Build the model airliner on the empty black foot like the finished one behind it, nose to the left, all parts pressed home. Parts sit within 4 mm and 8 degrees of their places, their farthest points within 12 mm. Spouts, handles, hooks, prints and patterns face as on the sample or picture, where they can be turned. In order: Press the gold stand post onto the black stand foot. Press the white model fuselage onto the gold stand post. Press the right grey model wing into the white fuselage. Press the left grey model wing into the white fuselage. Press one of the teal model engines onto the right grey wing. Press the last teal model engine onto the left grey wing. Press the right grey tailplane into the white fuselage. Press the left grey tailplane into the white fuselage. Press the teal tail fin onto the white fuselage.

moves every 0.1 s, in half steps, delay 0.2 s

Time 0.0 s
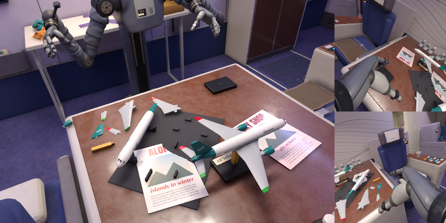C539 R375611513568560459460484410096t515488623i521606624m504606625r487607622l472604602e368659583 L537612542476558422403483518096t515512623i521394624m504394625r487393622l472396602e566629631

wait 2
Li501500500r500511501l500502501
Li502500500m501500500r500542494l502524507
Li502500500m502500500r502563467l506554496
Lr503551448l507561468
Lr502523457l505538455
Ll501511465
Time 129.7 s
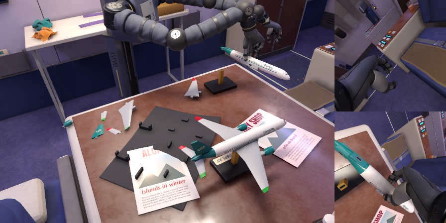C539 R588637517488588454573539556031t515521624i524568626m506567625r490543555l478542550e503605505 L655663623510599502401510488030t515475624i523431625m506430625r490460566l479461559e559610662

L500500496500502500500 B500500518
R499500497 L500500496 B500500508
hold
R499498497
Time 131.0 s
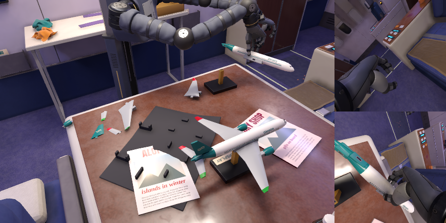C539 R593637527493589454566538564031t515521624i524568626m506567625r490543555l478542550e511607509 L651663635512599502402512484037t515479625i523427625m506427625r490460566l479461559e553610674

R459498493513466497500 L427494422494524481500
R460498491513464497500 L426494419494526481500e484510528
R460498491513464497500 L426494419494526481500
R459498493513464497500 L426494419494526481500
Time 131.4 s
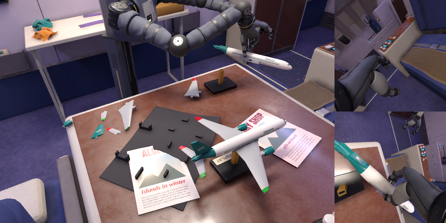C539 R586637526504592461551531580031t515521624i524568626m506567625r490543555l478542550e505612501 L638662621524597496403524498073t515497625i523409625m506409625r490460566l479461559e548614683

R459498493513466497500 L425494418494526481500
R460498491513466497500 L426494419494526481500
R460500491513464497500 L428494420494526481500e493524492
R462498492514464498500 L428494420494526481500e495522488
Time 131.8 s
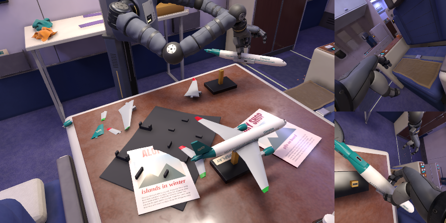C539 R578637525516595473528522593031t515521624i524568626m506567625r490543555l478542550e498616495 L623660603536592486409538515074t515498624i523409625m506409625r490460566l479461559e545618685

R462500492514464498500 L428494420494526481500e495526482
R461500494513464497500 L426498419494526481500e495530478
R460500491513466497500 L428496420494526481500
R462498492513466497500 L428496420494526481500
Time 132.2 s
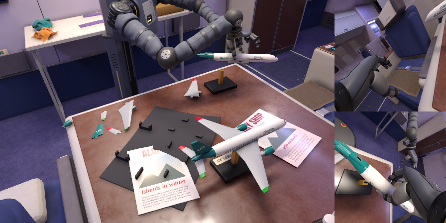C539 R570637523523596488503512599031t515521624i524568626m506567625r490543555l478542550e493619491 L608659585545585475420552530074t515498624i523409625m506409625r490460566l479461559e544623683

R462498492513466497500 L429494422494526481500
R467502495510468498500e483498485 L434496427494524481500e495528466
R472506493510474498500e483490480 L443496436495520484500
R480510495507482499500e487494487 L457496452496516489500
